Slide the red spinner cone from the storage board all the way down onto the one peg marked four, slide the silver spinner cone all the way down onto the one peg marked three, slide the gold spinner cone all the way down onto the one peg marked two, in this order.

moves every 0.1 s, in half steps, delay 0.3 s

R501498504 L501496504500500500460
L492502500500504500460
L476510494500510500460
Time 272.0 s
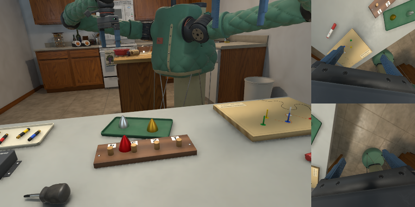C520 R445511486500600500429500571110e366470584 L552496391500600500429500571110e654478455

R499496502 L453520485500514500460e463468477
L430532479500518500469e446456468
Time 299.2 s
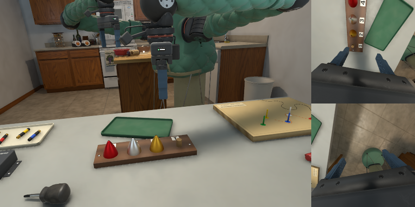C520 R445510486500600500429500571110e366470584 L501536375501600500500500600080e613469434

hold
hold
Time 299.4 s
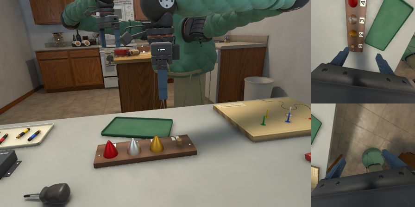C520 R445510486500600500429500571110e366470584 L501536375501600500500500600080e613469434

done
